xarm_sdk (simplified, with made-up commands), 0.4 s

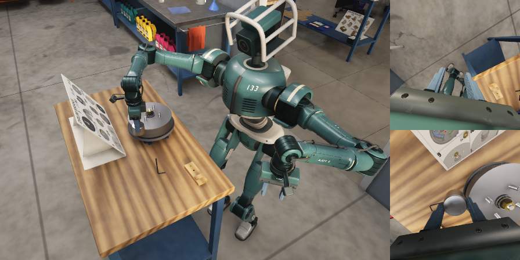R 472 -268 169, 1 0 -100, -58 -81 -1, 52. L 383 359 206, 0 -1 -100, 50 -87 0, 46. Base. Camera 933 547 947, -53 -53 -67, -71 70 1
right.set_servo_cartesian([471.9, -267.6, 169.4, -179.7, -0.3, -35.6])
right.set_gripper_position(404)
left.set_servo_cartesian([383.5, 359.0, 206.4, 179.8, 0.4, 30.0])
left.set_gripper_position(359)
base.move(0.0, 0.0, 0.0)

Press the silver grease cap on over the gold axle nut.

right.set_servo_cartesian([394.2, -318.1, 204.9, -180.3, -0.2, -24.5])
right.set_gripper_position(328)
left.set_servo_cartesian([383.5, 359.1, 206.4, 179.9, 0.3, 30.0])
